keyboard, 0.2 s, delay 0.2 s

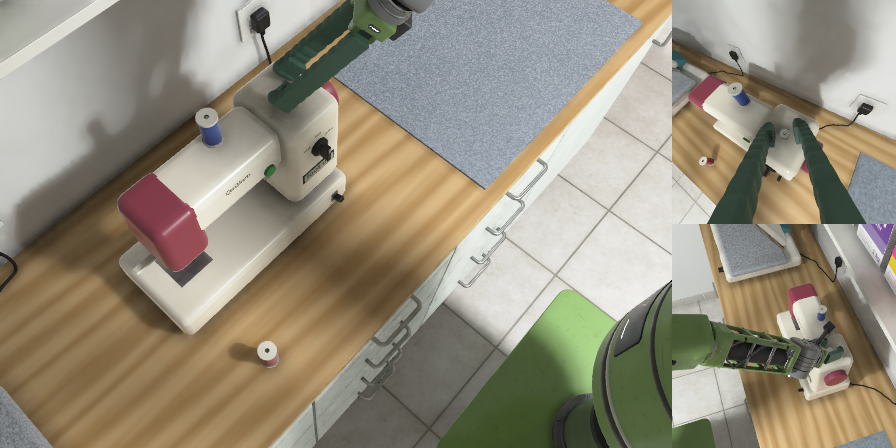R -62 744 608, -60 80 6, 9 0 100, 36. Camera 1055, 1 90 45, 100 -1 0

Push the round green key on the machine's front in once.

> d6 f3 s41 j2
